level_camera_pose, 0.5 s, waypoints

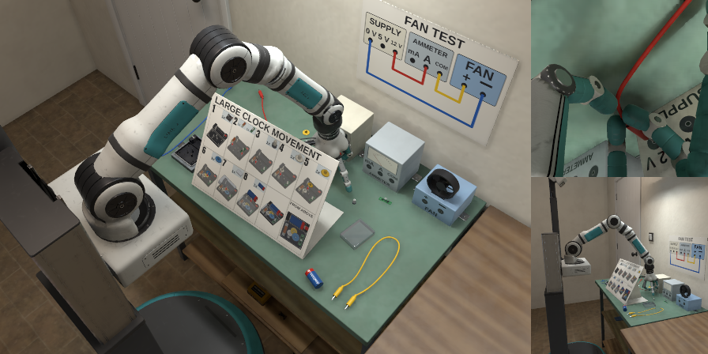R 117 1218 1012, 9 99 8, 75 -12 66, 10, tips 0 -17 131, 102 -33 138, 8 5 133, -9 8 134, -101 -33 138. Base. Camera 2051, -5 78 62, 100 6 0
R529805503509599508575488566010t500500500i500500500m500500500r500500500l500500500 B500500500

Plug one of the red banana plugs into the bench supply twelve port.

R531805505516598514573479565000i499500500m495500498r505498497l500500501
